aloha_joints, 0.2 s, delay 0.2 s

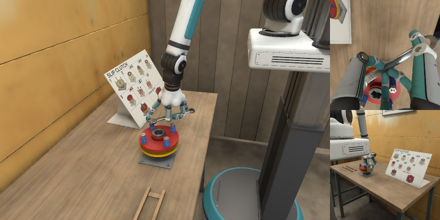R joints -41 46 113 -27 23 -66, 439 269 115, 11 -14 -98, -65 74 -18, 14, tips 0 -16 133, 88 -29 146, 9 11 133, -8 12 133, -89 -29 146. Torso joints 893. Base. Camera 216 975 591, 28 -81 -51, -95 -30 -4
[-0.711, 0.801, 1.976, -0.468, 0.404, -1.144, 0.09, 0.000, -0.016, 0.133, 0.088, -0.029, 0.146, 0.009, 0.011, 0.133, -0.008, 0.012, 0.133, -0.089, -0.029, 0.146, 0.893, 0.000, 0.000, 0.000]

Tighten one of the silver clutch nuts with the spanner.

[-0.711, 0.792, 1.995, -0.507, 0.397, -1.116, 0.00, 0.000, -0.010, 0.128, 0.091, -0.029, 0.144, 0.009, 0.009, 0.131, -0.010, 0.009, 0.132, -0.091, -0.029, 0.145, 0.893, 0.000, 0.000, 0.000]
